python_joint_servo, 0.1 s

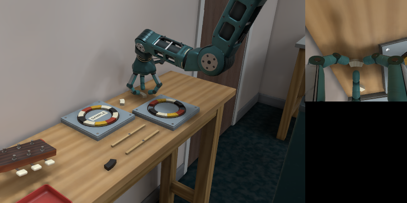R joints 5 12 86 -29 -70 -132, 495 -91 13, 0 0 -100, -63 77 0, 38, tips 0 -27 136, 24 14 136, -23 14 136. Torso joints 771. Base. Camera -85 801 508, 46 -77 -45, -85 -53 3
arm.servo_j([0.096, 0.218, 1.501, -0.507, -1.228, -2.302])
arm.gripper.move(0.038)
arm.move_thumb(0.000, -0.027, 0.136)
arm.move_index(0.024, 0.014, 0.136)
arm.move_middle(-0.023, 0.014, 0.136)
torso.move(0.771)
base.move(0.000, 0.000, 0.000)

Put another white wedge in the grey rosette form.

arm.servo_j([0.097, 0.216, 1.501, -0.507, -1.226, -2.301])
arm.gripper.move(0.036)
arm.move_thumb(0.000, -0.024, 0.136)
arm.move_index(0.022, 0.013, 0.136)
arm.move_middle(-0.022, 0.012, 0.136)
